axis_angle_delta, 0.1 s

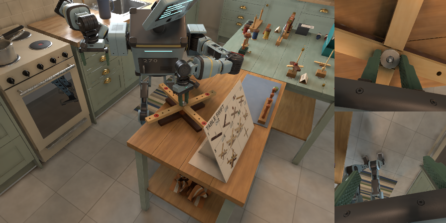R 385 -332 1066, 0 0 -100, 0 -100 0, 110. L 490 135 874, 13 9 -99, 60 -80 0, 32. Base. Camera 1442 -34 1661, -74 6 -67, 6 100 3

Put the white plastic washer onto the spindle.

right position: 0.0 0.0 0.0
left gripper: 4.8
base: 0.0 0.0 0.0
